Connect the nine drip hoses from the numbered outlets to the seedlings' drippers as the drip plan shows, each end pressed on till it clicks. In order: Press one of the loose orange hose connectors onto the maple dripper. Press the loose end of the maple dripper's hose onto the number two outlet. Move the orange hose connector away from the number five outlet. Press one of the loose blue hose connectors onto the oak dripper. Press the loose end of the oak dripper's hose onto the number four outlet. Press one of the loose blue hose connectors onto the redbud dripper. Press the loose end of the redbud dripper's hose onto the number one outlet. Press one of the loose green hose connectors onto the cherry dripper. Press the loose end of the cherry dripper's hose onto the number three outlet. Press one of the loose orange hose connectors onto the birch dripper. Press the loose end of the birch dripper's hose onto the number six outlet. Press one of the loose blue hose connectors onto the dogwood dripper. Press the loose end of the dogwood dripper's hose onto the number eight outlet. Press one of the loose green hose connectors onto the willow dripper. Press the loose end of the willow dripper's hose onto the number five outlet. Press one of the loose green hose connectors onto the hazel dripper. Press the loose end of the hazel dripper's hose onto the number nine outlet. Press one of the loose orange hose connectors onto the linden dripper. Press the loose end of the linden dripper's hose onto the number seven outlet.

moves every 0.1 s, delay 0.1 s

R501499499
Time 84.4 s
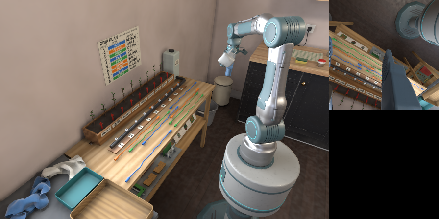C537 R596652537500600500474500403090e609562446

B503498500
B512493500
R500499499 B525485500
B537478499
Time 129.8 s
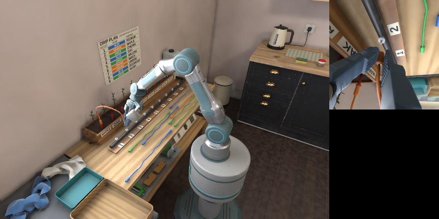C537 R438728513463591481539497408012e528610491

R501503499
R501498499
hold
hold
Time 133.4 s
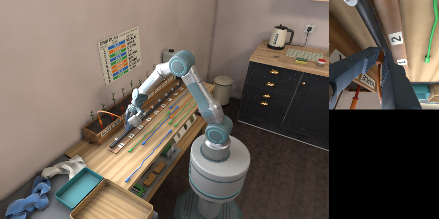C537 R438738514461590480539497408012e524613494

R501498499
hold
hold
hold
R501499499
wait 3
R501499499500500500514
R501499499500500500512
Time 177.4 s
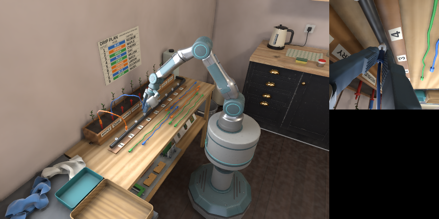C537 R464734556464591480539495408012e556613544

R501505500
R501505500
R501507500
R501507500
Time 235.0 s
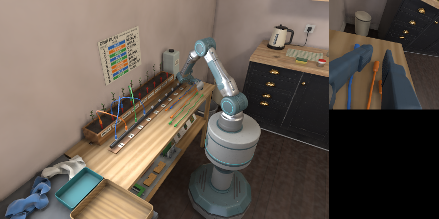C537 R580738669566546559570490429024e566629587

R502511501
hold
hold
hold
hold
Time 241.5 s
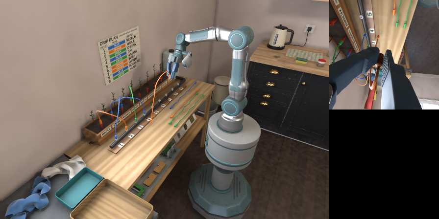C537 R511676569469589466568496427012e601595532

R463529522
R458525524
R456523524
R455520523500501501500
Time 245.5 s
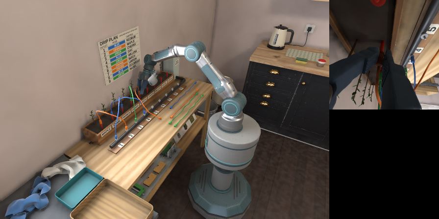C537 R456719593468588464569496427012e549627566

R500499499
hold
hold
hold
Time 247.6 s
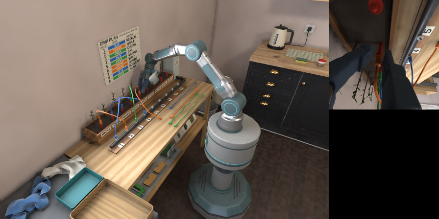C537 R461717596469589466568495427024e553623565

R529507478509506489500
R528511470511507487500
R529511468512507486500
R529511468512506486500
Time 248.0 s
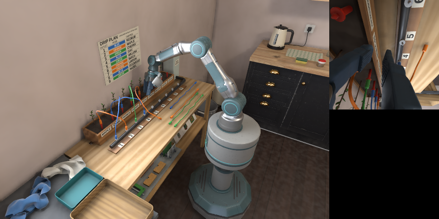C537 R471720589479595478561495421024e557616557

R529511468511507486500
R528511468511507486500
R528510469511507487500
R529511469511507487500
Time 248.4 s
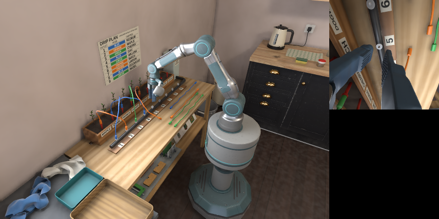C537 R482725576496600495552498415024e559611546

R529511469511507486500
R527513469511507486500
R524516471510506487500
R518520475508506489500
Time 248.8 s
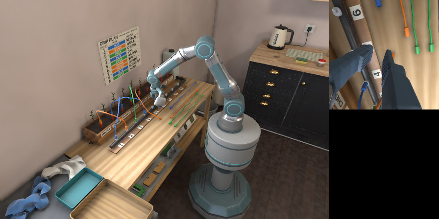C537 R494731562517598512542504409024e556611536

R511523481506505491500
R504523488505503494500
R500521493503502496500
R499514496
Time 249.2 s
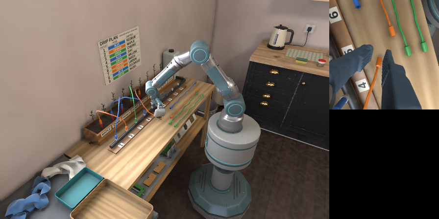C537 R498741555529594520538508408024e548617532

R500507499
hold
hold
hold
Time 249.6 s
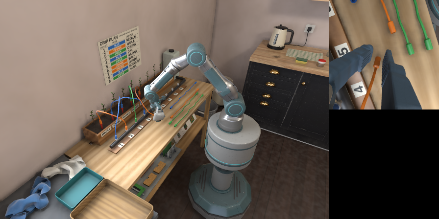C537 R497744554530593520537508407024e546618532

hold
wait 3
R500502501502500497500
R498505501503500494494
R495509499503501494500
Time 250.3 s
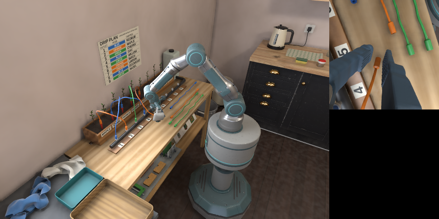C537 R497745554532592521537508408024e545618532

R495509498502501496500
R496508498501500498500
R496505499
R498503500
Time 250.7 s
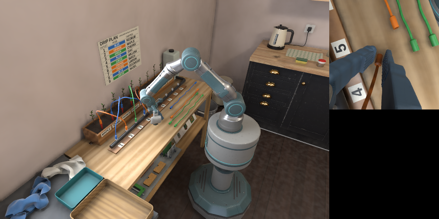C537 R494749554538590523537508407018e539625531

hold
hold
R501498500500500500482
hold
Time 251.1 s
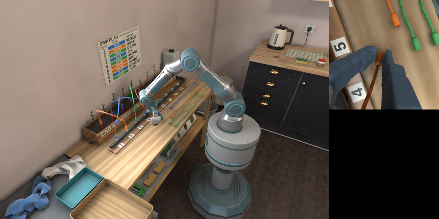C537 R494749554537590523537508407018e538625532

hold
hold
hold
hold
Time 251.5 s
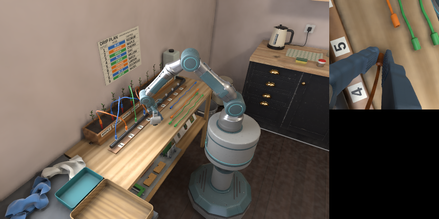C537 R494749554538590523537508407012e538625531

R500489499500500501500
R496479497499500502500
R486470488496500507500
R475469478493499512500
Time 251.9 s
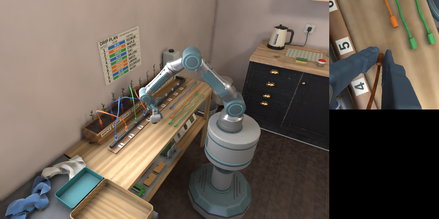C537 R493744553536591522537508407012e540623531

R467468471491499516500
R465469470490499517500
R467468472489500518500
R471466475489500519500
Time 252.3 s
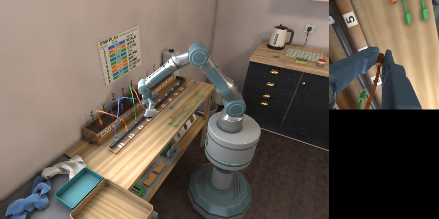C537 R478730540512599509537504407012e550614528

R480462482489499519500
R489457491489499519500
R502452502489499518500
R512449510489500517500
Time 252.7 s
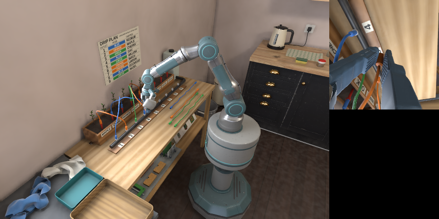C537 R472715535489599496537500407012e561608529

R519451519490500516500
R522455526492500514500
R524465535494499511500
R525476542495499508500
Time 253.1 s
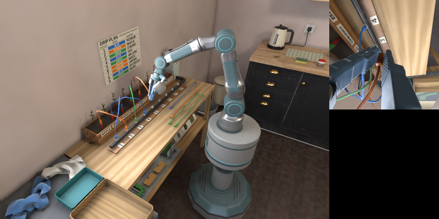C537 R481695546466592482539497408012e586598532

R524489549497500505500
R523499552
R521508553
R518514553
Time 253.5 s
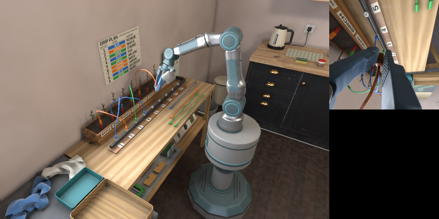C537 R489693564461590479539495408012e591597534

R513522551
R509531548
R503539542
R499543537
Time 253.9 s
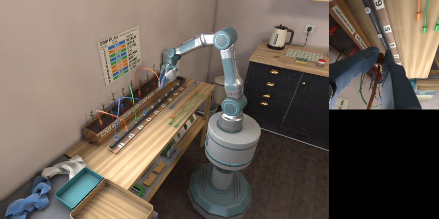C537 R494703584462590479539495408012e585600543

R497545530
R496544525
R497538518
R498531511
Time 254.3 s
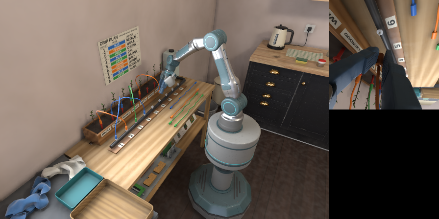C537 R492723597462590479539495408012e573608559

R500525505
R501521502
R501512500
hold
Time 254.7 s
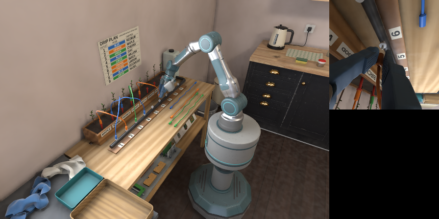C537 R492732599462590480539496408012e569612563

hold
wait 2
R500499498
hold
hold
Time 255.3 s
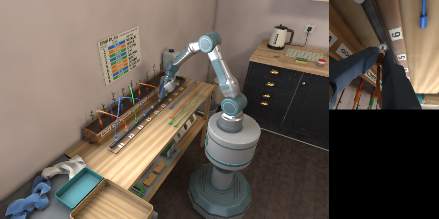C537 R492732599462590480539496408012e569612563

hold
R501499498500500501500
R501500498
R502502499
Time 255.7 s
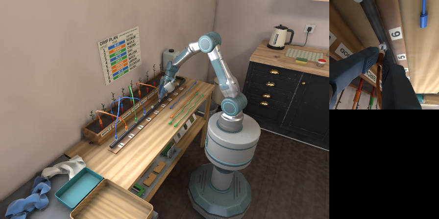C537 R492732599462590480539496408012e569612563

R502504499
R502505499
R501505498
R501504499
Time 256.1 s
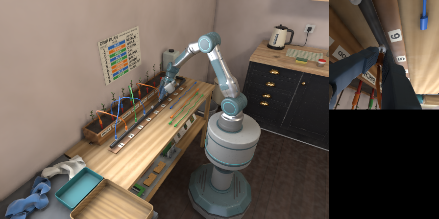C537 R492735599462590480539496408012e568612563

R501504499
R501504499
R501504499
R501505499
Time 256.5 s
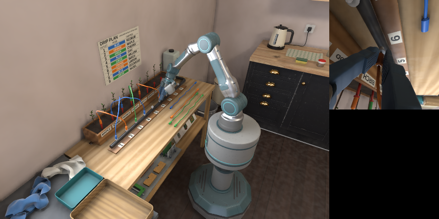C537 R492736599461590480539496408012e568613564

R501506499
R501507499
R501508499
R501508499
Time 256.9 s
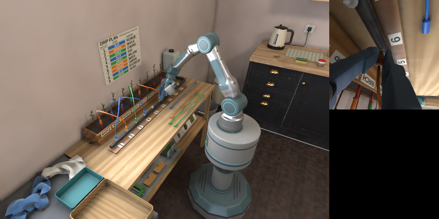C537 R492738599461590480539496408012e567614565

R501508499
R501510499
R500499499500500500500
R501499499500500499500
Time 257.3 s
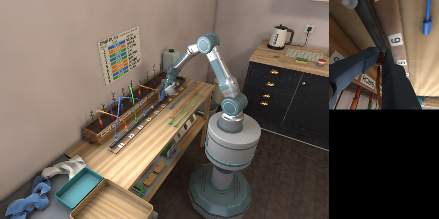C537 R492738599460590480539497408012e567614565

hold
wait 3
R501498499
R501497499
R501496499
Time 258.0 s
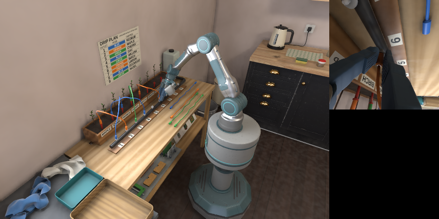C537 R492738599461590480539496408012e567614565

hold
hold
R501498499
hold
hold
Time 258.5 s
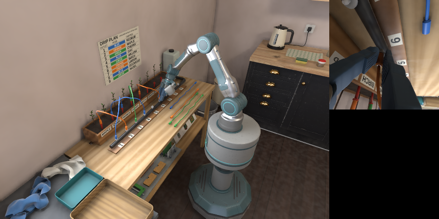C537 R492738599461590480539496408012e567614565

hold
R501499499
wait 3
R501499499500500500514
R501499499500500500512
hold
hold
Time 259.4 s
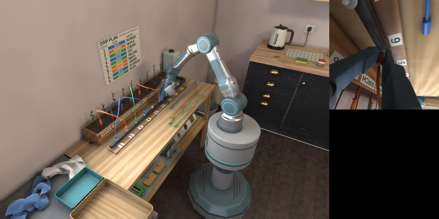C537 R492738599461590480539496408020e567614565

R502498500
R509494502
R518491506501500499500
R527490512502499497500
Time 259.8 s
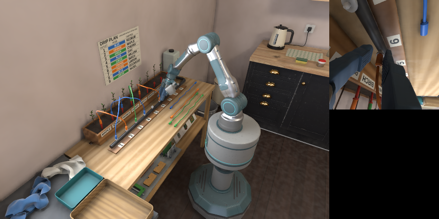C537 R496737600461590480539497408024e569612564

R531492519504497494500
R533496527508495490500
R533498533511494487500
R532498535512493486500
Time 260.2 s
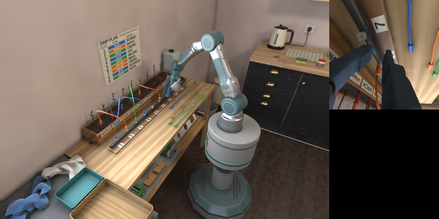C537 R509735611473596487544500410024e574611565

R532498536512493485500
R533498536512493485500
R532498535512493485500
R532497535512493485500
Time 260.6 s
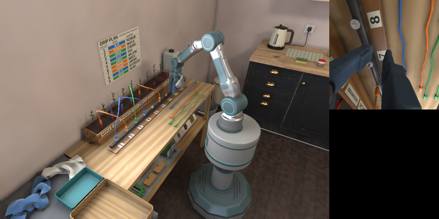C537 R522735625493600501553504415024e574611567

R531497534513493484500
R531497534513493485500
R530497534513493485500
R531496534513493485500
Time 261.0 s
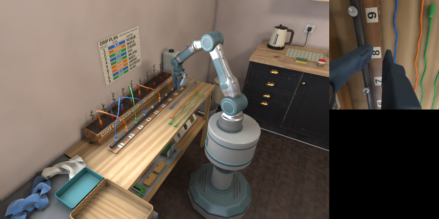C537 R534734640512598517562506422024e574613569

R530496534513493485500
R530496533512493485500
R530496534512493484500
R530496534513493484500
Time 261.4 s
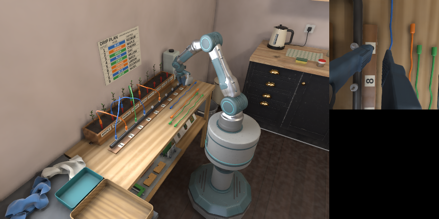C537 R547733654529589534571504429024e573615573

R530496535513493485500
R530495534513493485500
R530494535513493485500
R530495535512493485500
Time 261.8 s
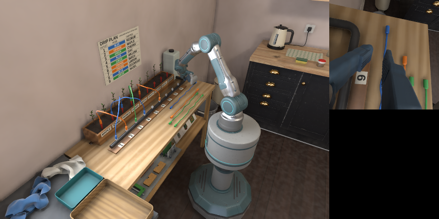C537 R557732666541577550577501436024e572618576

R531496536512493485500
R530501534512493486500
R527506530512493486500
R521514523510494488500
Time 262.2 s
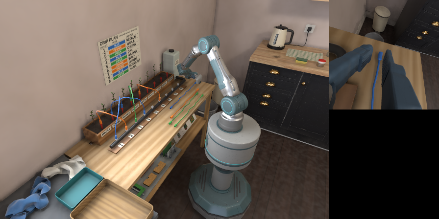C537 R570732681549559565582494443024e572623583

R515520515509495491500
R508522508506496494500
R504519503504498496500
R502510500
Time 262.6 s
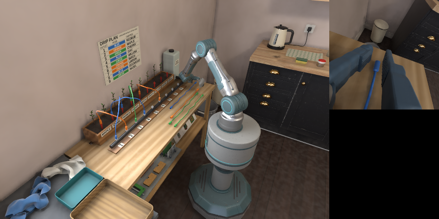C537 R575740687550546573585490448024e570631591

R501503499501500499500
hold
hold
R502503499500500500494
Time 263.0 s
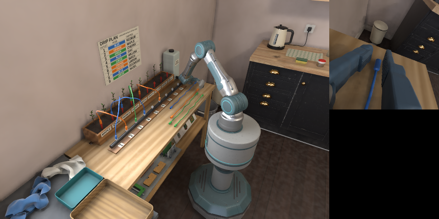C537 R575742687551545573584490448024e569634593

R503507498
R503510498
R502509498
R502508498
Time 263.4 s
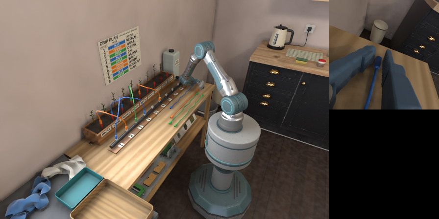C537 R576746687551545573584489448018e568637595

R502505499
R501502499
hold
hold
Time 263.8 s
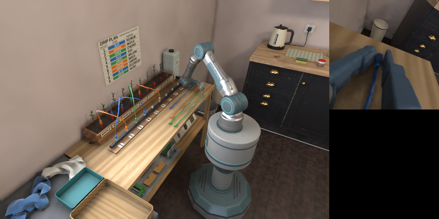C537 R576747687551545573584490447018e568638596

R500499499500500500482
hold
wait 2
R501499498
hold
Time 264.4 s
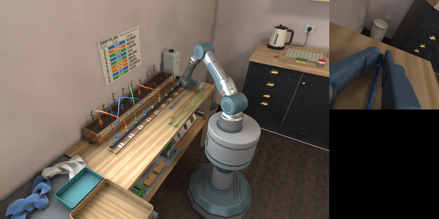C537 R576747687551544573584489447012e568638596

hold
hold
R499489498
R496479498499501501500
R483469496495502505500
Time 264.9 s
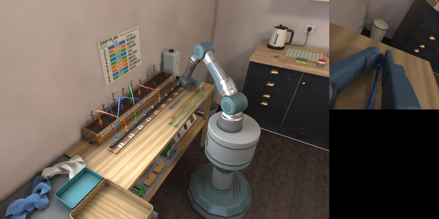C537 R575744687551545573584489447012e568635594

R470467493490503509500
R458465490487504512500
R455467489485504513500
R453468490484504514500
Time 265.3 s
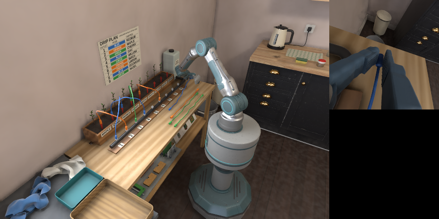C537 R560731683547563562583492444012e569626585

R453468490484504515500
R453468490485504515500
R453468488485503514500
R453469487484503514500
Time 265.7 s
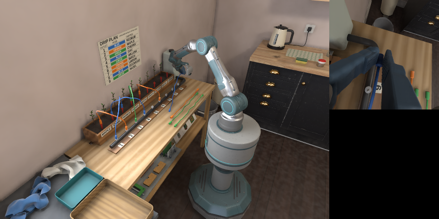C537 R541718679536583544581496441012e568623581

R453469486484504514500
R454472484484504514500
R455474480484504514500
R456478476484504514500
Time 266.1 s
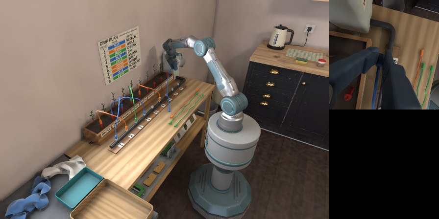C537 R524708674523594525578498438012e566626583

R456481472484505514500
R458487467484505514500
R460490462484504514500
R461494457484504514500
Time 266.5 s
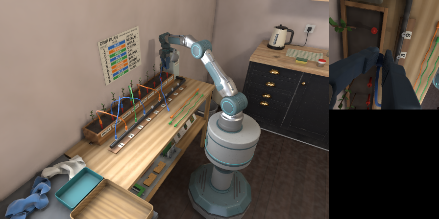C537 R504701661502600501575499433012e562631585

R460496454485504514500
R461499451485504513500
R463501450486504512500
R465503449487504510500
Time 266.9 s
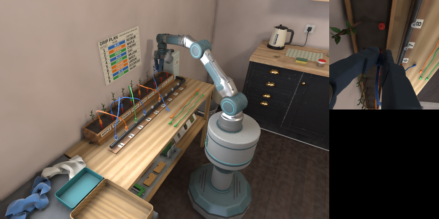C537 R488701642484597482571498430012e560629582

R466505449489503509500
R468508450490503508500
R471511452491503508500
R478515462493502506500
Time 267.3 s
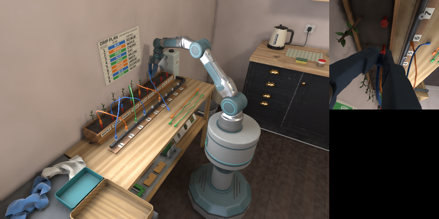C537 R474704623472591470569497427012e558626576

R485519473495501504500
R492522484496501502500
R496520491
R500512496
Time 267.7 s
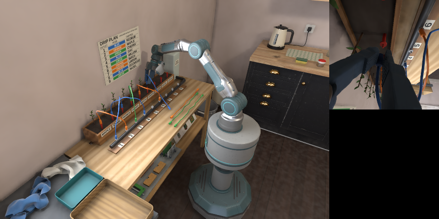C537 R469712615468588465568496427012e556627575

hold
hold
hold
hold
